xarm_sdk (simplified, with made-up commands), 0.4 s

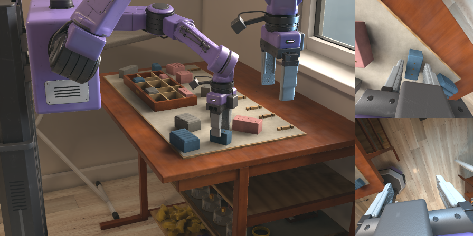R 476 -489 318, 0 0 -100, 0 -100 0, 94. L 481 -83 50, -1 0 -100, -74 -68 1, 44. Base. Camera 46 -1490 679, 20 91 -37, 98 -21 -1
right.set_servo_cartesian([476.0, -489.1, 317.9, 179.9, 0.1, 0.1])
right.set_gripper_position(850)
left.set_servo_cartesian([481.3, -82.7, 49.5, 179.7, 0.1, -47.4])
left.set_gripper_position(396)
base.move(0.0, 0.0, 0.0)

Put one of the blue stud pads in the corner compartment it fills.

right.set_servo_cartesian([476.1, -489.1, 317.8, 179.9, 0.1, 0.1])
left.set_servo_cartesian([481.2, -82.7, 49.2, 180.1, 0.0, -47.4])
left.set_gripper_position(179)
